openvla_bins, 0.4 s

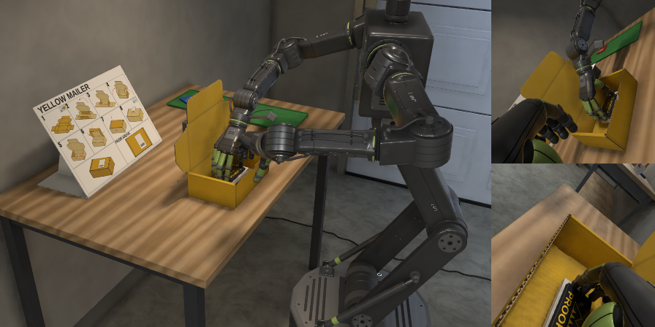R -39 23 1652, -1 88 48, -48 42 -77, 87, tips 15 -4 125, 21 99 126, 4 99 126, -12 94 122, -28 95 107. L 19 6 1336, -25 67 69, 23 74 -63, 60, tips 15 -9 125, 21 -84 125, 4 -84 125, -13 -85 122, -27 -87 109. Base. Camera 1655, 1 -88 -48

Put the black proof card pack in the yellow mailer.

131 88 113 128 130 129 255 128 122 126 128 132 127 128 133 128 128 137 128 128 136 124 128 128 128 128 128 128 160 128 128 128 128 128 128 128 128 128 128 128 128 128 128 128 128 128 128
